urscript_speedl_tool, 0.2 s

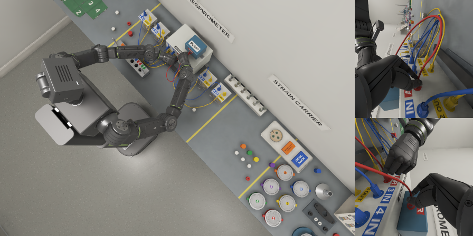R 55 1234 575, 41 66 63, -66 -26 70, 0, tips 16 32 104, 14 47 105, 5 38 52, -8 35 47, -18 35 43. L -8 1309 580, 61 68 41, -67 16 73, 0, tips 16 -28 105, 14 -43 105, 5 -37 53, -9 -36 47, -18 -35 43. Base. Camera 1428, 0 99 14, 100 0 0

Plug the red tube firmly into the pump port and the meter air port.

speedl(in_tool([0.000, 0.000, 0.000, 0.00, 0.00, 0.00]), a=5) # right
rq_move(255) # right
set_thumb([0.000, 0.000, 0.000]) # right
set_index([0.000, 0.000, 0.000]) # right
set_middle([0.000, 0.000, 0.000]) # right
set_ring([0.000, 0.000, 0.000]) # right
set_little([0.000, 0.000, 0.000]) # right
speedl(in_tool([0.007, -0.003, -0.003, 0.00, 0.00, 0.00]), a=5) # left
rq_move(255) # left
set_thumb([0.000, 0.000, 0.000]) # left
set_index([0.000, 0.000, 0.000]) # left
set_middle([0.000, 0.000, 0.000]) # left
set_ring([0.000, 0.000, 0.000]) # left
set_little([0.000, 0.000, 0.000]) # left
set_base([0.000, 0.000, 0.00])
